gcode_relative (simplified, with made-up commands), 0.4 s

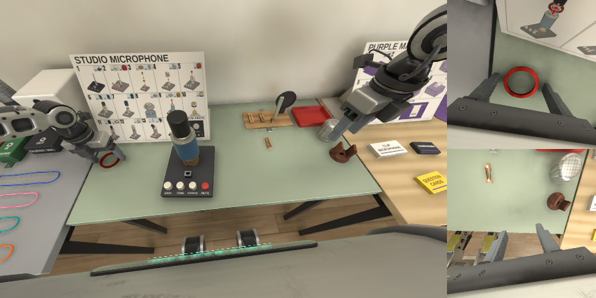R 330 -340 192, 0 0 -100, 26 -97 0, 57. L 437 378 12, 0 0 -100, 0 -100 0, 87. Base. Head -6 55. Camera 112 -8 476, 57 -6 -82, -11 -99 0

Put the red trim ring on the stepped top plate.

T2 G91 G1 X-0.6 Y-1.9 Z6.9 A0.0 B0.0 C0.0 S55.6
